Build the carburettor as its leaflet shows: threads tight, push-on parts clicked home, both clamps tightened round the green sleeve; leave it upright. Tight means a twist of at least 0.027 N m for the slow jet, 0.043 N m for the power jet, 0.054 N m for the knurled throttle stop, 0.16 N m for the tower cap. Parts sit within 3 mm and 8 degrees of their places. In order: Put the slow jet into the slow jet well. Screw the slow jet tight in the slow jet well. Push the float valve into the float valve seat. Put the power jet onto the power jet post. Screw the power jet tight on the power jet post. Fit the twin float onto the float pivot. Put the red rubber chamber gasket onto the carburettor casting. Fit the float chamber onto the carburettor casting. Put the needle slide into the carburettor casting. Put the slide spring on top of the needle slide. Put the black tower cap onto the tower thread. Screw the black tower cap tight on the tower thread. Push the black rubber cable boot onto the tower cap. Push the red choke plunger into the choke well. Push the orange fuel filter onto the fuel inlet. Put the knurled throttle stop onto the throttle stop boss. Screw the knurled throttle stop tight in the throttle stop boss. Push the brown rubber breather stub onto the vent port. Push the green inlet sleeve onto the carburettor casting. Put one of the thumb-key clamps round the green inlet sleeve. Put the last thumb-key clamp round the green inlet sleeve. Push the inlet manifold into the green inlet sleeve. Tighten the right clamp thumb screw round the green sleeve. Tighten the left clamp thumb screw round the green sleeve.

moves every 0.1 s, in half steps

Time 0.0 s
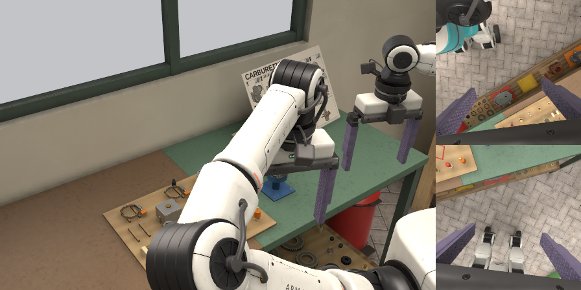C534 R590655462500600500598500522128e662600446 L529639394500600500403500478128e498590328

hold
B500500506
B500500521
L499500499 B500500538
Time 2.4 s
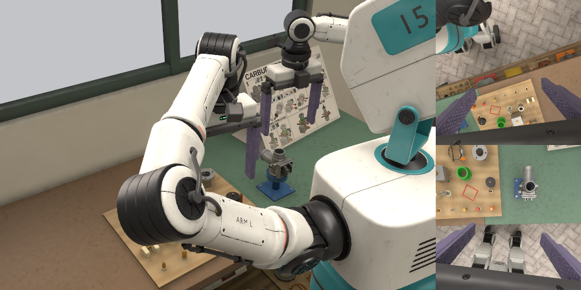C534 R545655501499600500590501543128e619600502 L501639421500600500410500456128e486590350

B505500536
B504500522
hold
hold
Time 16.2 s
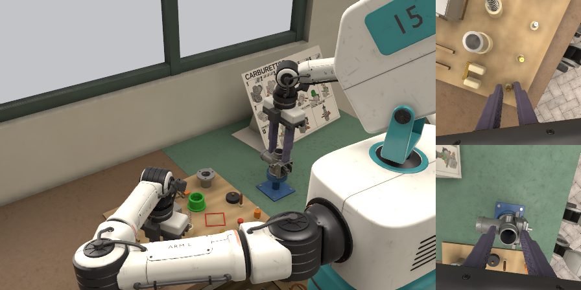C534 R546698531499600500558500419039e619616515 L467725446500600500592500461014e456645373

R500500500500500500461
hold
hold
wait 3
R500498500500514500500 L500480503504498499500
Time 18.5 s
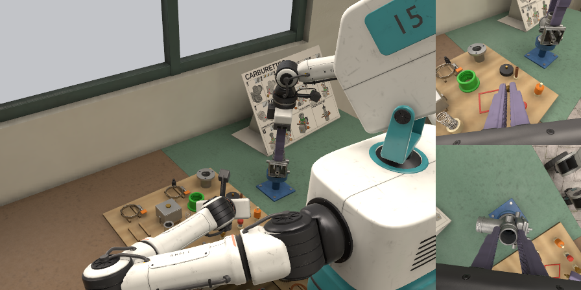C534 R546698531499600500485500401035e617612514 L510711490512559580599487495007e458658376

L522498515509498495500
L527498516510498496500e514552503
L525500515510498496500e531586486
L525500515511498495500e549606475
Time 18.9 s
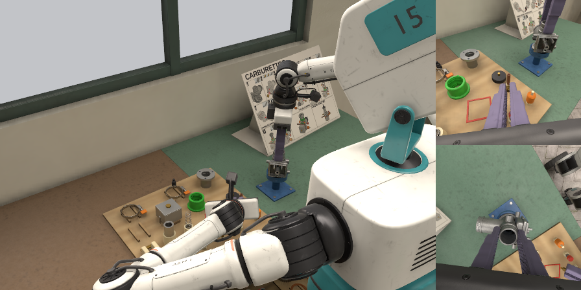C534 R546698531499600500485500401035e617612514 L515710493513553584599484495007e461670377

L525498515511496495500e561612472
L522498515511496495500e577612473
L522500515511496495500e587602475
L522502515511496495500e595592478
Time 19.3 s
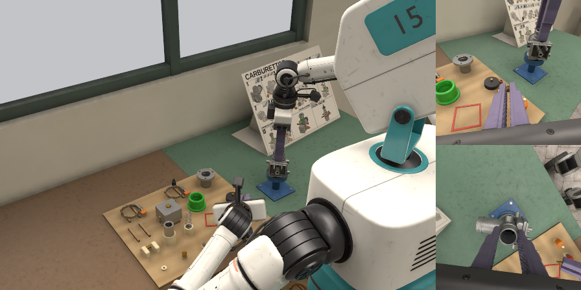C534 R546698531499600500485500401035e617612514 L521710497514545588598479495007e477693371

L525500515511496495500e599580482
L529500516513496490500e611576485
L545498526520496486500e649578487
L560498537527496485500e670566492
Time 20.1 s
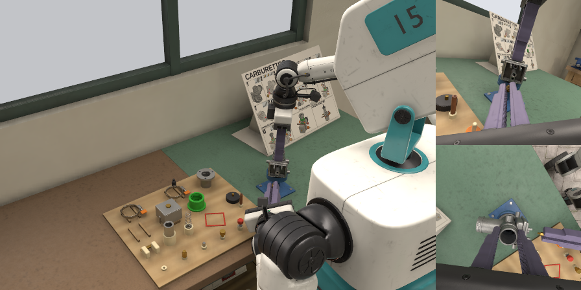C534 R546698531499600500485500401035e617612514 L542709512515507599591460489007e530717371

L515494530511500492500
L504496513
hold
hold
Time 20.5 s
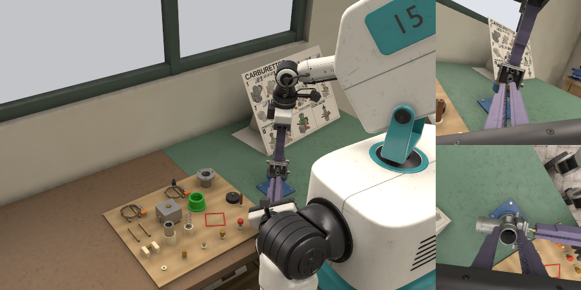C534 R546698531499600500485500401035e617612514 L544709516515501599590458487007e530717374

L500500500
L501500501503500500500
L503498503504498499500
L503498506
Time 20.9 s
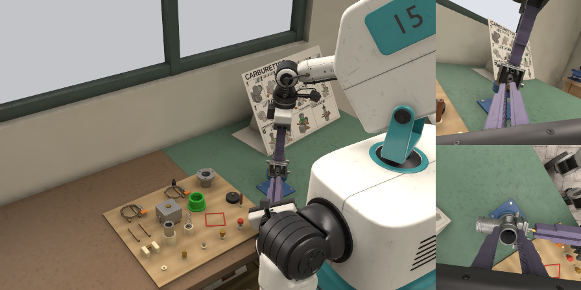C534 R546698531500600500485500401035e617612514 L544708516514499599590458487007e530717375

L501498507
L501500507501500501500e489500508
L501500507
L503500509
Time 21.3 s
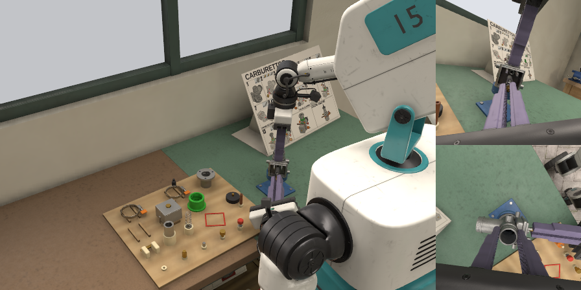C534 R546698531499600500485500401035e617612514 L544708518514499599590458487007e529717376

L501500510
L500500508
L501500507
L501500507
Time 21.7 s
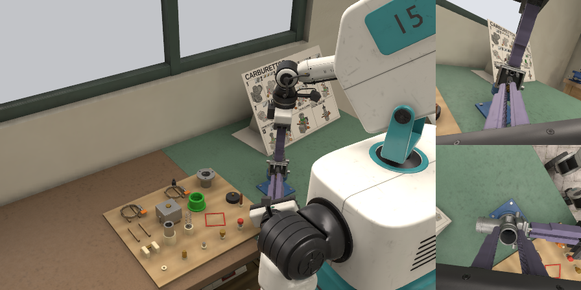C534 R546698531500600500485500401035e617612514 L544708519514498599590458487007e530718378

R500500500 L500500500
hold
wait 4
L501500501
L501500501500500503500
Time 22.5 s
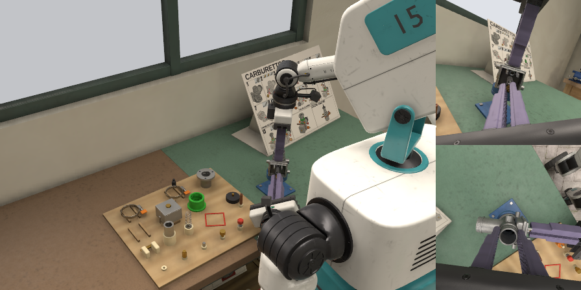C534 R546698532500600500485500401035e617612514 L544708519514499599590458487007e530718378

R501498499 L501500501502500523500
L500500503508500545500e497500503
L500500503510500568500
R500500500499500499500 L500500503511500587500e500500503
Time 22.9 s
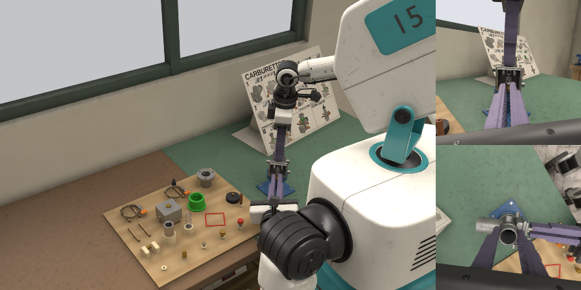C534 R546698531499600500485500401035e618612514 L544708519514498599598489486007e529718378

L500500503514500595500
L500500503515498596500e504500501
L500500503515498596500e510500502
L500500503514498595500e504500501
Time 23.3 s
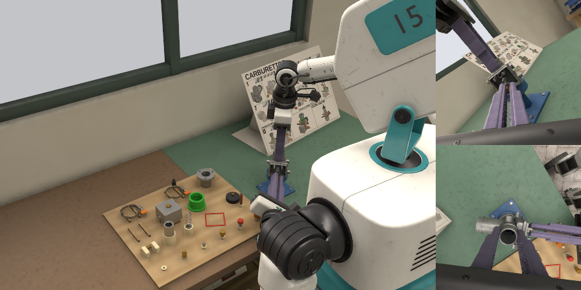C534 R546698532500600500485500401035e617612514 L544708519514499599586550489007e529718378

L500500503515498596500e500500503
L500500503515500596500e503502503
L500500503512498596500
L500498503515498596500e501500501
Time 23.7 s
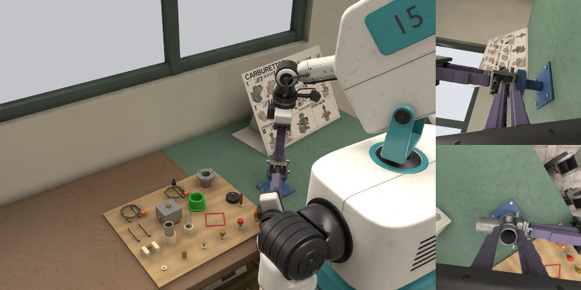C534 R546698532500600500485500401035e617612514 L544708519515499599530595497007e530718378

L500500503515498596500
L500500503514498592500e501500501
L501500501511498578500
L501500501509498558510e504500501
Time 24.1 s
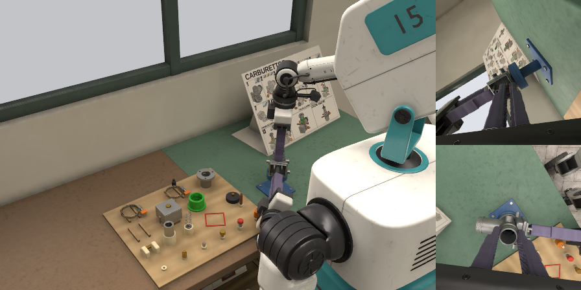C534 R546698532500600500485500401035e617612514 L544708519514499599456589508007e529718378

L500500503505500531508
L500500503501500510500
hold
L501500499500500497500
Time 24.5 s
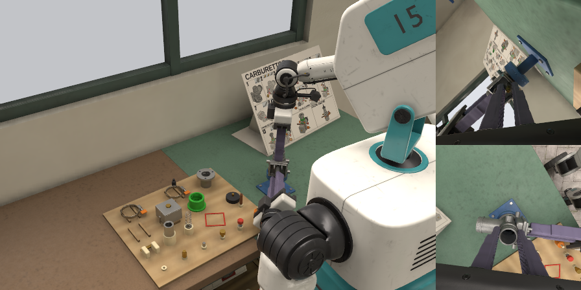C534 R546698532500600500485500401035e617612514 L544708520514499599443582509015e529718378

L501500499498500477500
L500500500494500453500e506500500
L500500500490500429500e500500500
R500500500500500500500 L500500500500500500500e500500500
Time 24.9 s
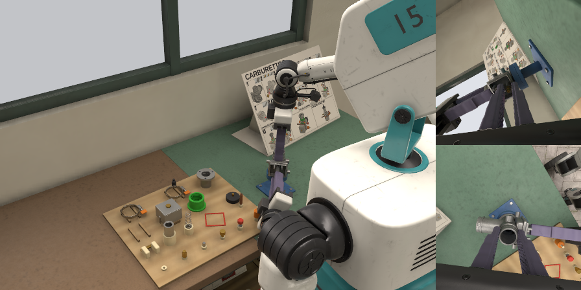C534 R546698532500600500485500401035e617612514 L545708519514498599466594506015e530718378

hold
hold
hold
hold
L500500497
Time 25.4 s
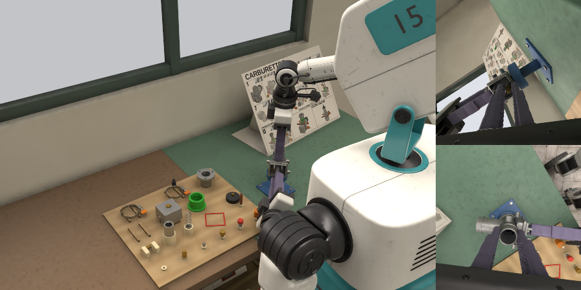C534 R546698532500600500485500401035e617612514 L545708519514498599459591507015e530718378

L496500484
L496500470499502501500e495496472
L513494462500514500500e461494471
L538486458504526499500
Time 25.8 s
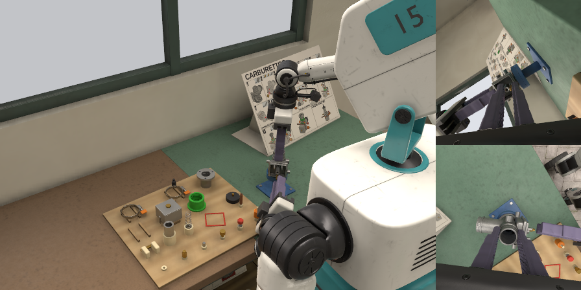C534 R546698531499600500485500401035e617612514 L547707513521498598460591510015e526717373

R500498500 L559476454506540494500
L572474450504550490500
L565478455498550480500
L550484463489544469500
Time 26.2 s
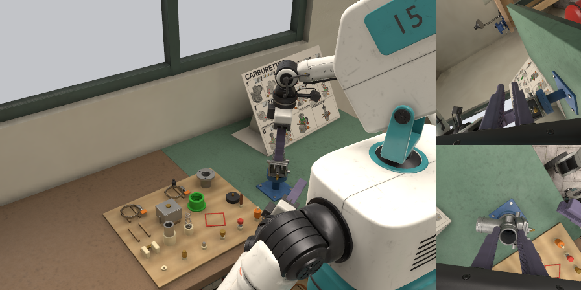C534 R546698532500600500485500401035e617612514 L561702503552493585476595522015e492706379

L539488471480536461500e388410580
L527492476473530460500e429426565
L522492482468524458500
L513494490465516458500
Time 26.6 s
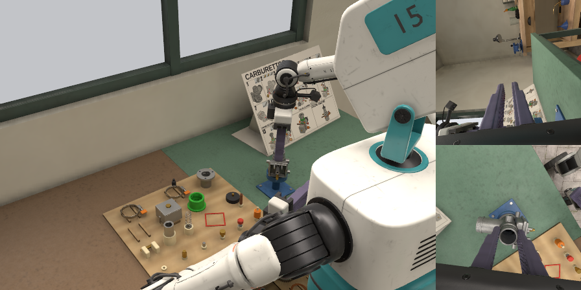C534 R546698532500600500485500401035e617612514 L566700498564491576507600506015e474690392

L506498494465512458500
L503498497464508457500
L501498499463506458500
L503498500463506458500
